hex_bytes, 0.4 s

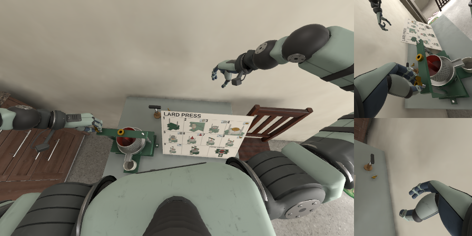R 181 389 363, 0 100 0, -54 0 84, 41, tips 13 13 105, 20 66 106, 6 65 105, -8 34 55. L -348 478 179, 0 100 1, -90 0 -43, 10, tips 13 -28 105, 20 -50 105, 5 -50 106, -8 -36 47. Base. Head -8 64. Camera 738, 0 90 44, 100 0 0

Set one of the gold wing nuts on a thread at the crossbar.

8008008008008008007EC80080080080080080080080080080080080080C7F081D8057087FFFFF800800800800800800800800800800800800800800800800800
